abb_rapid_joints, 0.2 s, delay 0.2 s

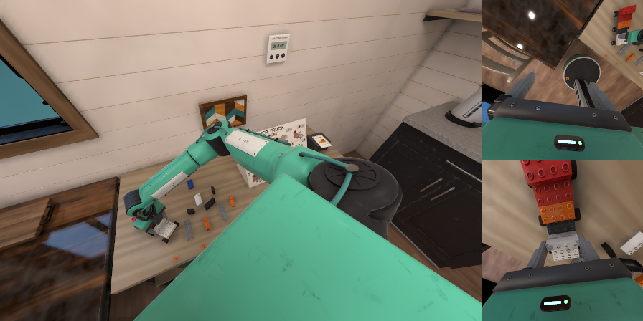R joints 71 12 -108 82 -108 66 54, 549 12 75, 2 1 -100, 38 -93 0, 63. L joints 143 78 -122 129 111 -99 50, 391 374 500, 0 0 -100, 0 -100 0, 110. Torso joints 773. Base. Head -46 49. Camera 110 -54 798, 46 -48 -75, -72 -70 0
T_ROB_R: MoveAbsJ [71.1,12.0,-107.7,81.8,-107.8,66.1,54.4], vmax, fine, tool0;
T_ROB_R: g_MoveTo 62.6;
T_ROB_L: MoveAbsJ [143.4,78.2,-122.2,129.2,110.5,-99.5,49.9], vmax, fine, tool0;
T_ROB_L: g_MoveTo 110.0;
Set_torso [772.5];
Set_base [0.0,0.0,0.0];
Set_head [-45.9,48.6];

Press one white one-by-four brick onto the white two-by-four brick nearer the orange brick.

T_ROB_R: MoveAbsJ [69.7,11.3,-108.2,79.6,-108.4,64.9,53.5], vmax, fine, tool0;
T_ROB_R: g_MoveTo 49.2;
T_ROB_L: MoveAbsJ [143.3,78.0,-122.3,129.0,110.5,-99.3,49.7], vmax, fine, tool0;
